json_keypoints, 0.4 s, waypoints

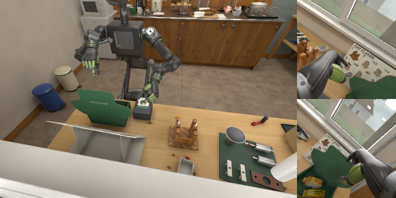R 624 14 335, 40 11 -91, 88 24 41, 36, tips 15 12 124, 15 82 125, 6 43 74, -10 40 66, -21 39 59. L 696 279 246, 59 -68 -43, -76 -65 0, 11, tips 15 -28 125, 15 -65 126, 6 -43 75, -10 -41 66, -22 -39 59. Base. Camera 1180 422 756, -69 -14 -71, -18 98 -2
{"right": {"points": [576.3, 0.5, 444.4, 599.1, 7.0, 323.4, 648.3, 20.5, 346.4], "thumb": [15.1, 11.5, 124.5], "index": [15.1, 81.9, 125.1], "middle": [6.2, 43.2, 73.9], "ring": [-10.2, 40.1, 65.7], "little": [-21.2, 39.4, 59.4]}, "left": {"points": [625.0, 361.4, 297.2, 684.0, 269.0, 245.9, 707.8, 289.5, 246.0], "thumb": [15.1, -27.8, 124.6], "index": [14.9, -65.3, 125.5], "middle": [6.2, -43.2, 74.6], "ring": [-9.7, -40.5, 65.9], "little": [-21.6, -39.3, 59.4]}, "base": [0.0, 0.0, 0.000]}

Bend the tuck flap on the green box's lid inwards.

{"right": {"points": [576.5, -0.1, 421.8, 599.2, 6.4, 300.8, 648.6, 19.8, 323.8], "thumb": [15.2, 11.2, 124.5], "middle": [6.2, 43.5, 73.6], "ring": [-10.3, 40.0, 65.6], "little": [-21.5, 39.4, 58.8]}, "left": {"points": [625.8, 361.6, 273.7, 684.0, 268.7, 222.5, 707.9, 288.8, 222.5], "thumb": [15.1, -27.7, 124.8], "index": [14.6, -65.4, 125.5], "middle": [6.1, -43.3, 74.7], "ring": [-9.7, -40.7, 65.7], "little": [-21.2, -39.3, 59.1]}, "base": [0.1, 0.0, 0.000]}
